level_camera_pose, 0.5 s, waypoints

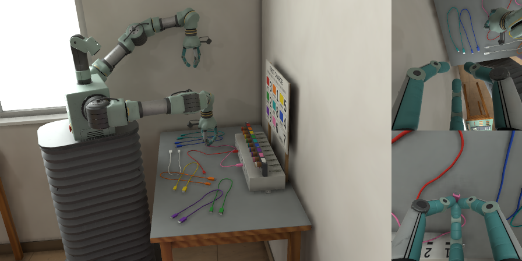R 10 864 1854, 2 100 4, 38 -4 92, 0, tips 0 -11 144, 6 7 143, -4 1 140. L -47 496 2044, 0 100 0, 37 0 -93, 30, tips 0 23 147, 20 -11 147, -20 -11 147. Camera 902, -3 39 92, 100 7 0
R502716714502600504538496592000t500500500i500500500m500500500 L488624761500600500537500407030t500500500i500500500m500500500

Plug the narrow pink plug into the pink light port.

R497718721502600503554496584000t500510494i488490491m508497495 L488624761500600500537500407031i501500500
